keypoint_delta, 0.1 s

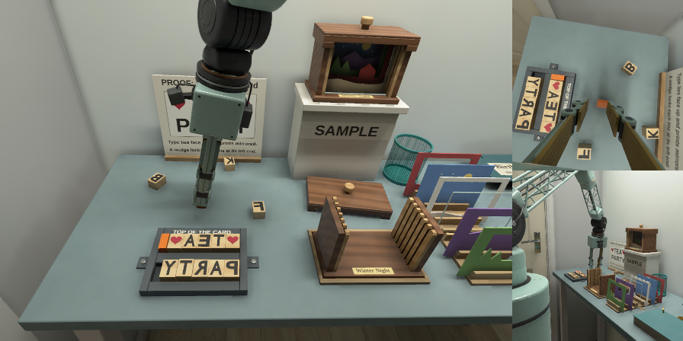R -95 409 481, -20 98 0, -4 -1 100, 47. Camera 471, 3 60 80, 100 -5 0

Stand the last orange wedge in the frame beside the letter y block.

R521501496471492495471494495
